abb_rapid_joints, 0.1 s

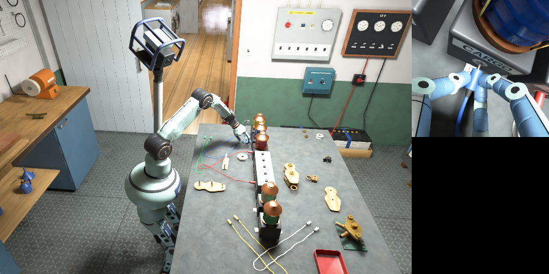R joints -49 50 83 117 -38 10, 520 430 47, 60 -7 -80, -5 -100 5, 7, tips 0 -23 146, 7 1 147, -4 2 146. Torso joints 309. Base. Camera 352 -1206 1196, -7 82 -57, 100 9 1
MoveAbsJ [-49.4,49.8,83.1,117.2,-38.3,9.9], vmax, fine, tool0;
g_MoveTo 6.5;
Set_thumb [0.0,-22.7,145.6];
Set_index [6.6,1.1,147.1];
Set_middle [-3.6,2.5,145.9];
Set_torso [309.3];
Set_base [0.0,0.0,0.0];

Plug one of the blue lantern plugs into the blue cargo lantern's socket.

MoveAbsJ [-49.1,50.0,82.6,117.5,-38.3,9.3], vmax, fine, tool0;
g_MoveTo 13.3;
Set_thumb [0.0,-8.8,139.6];
Set_index [-15.4,-8.9,132.1];
Set_middle [14.4,-8.5,131.9];
Set_base [-0.1,-0.1,0.0];
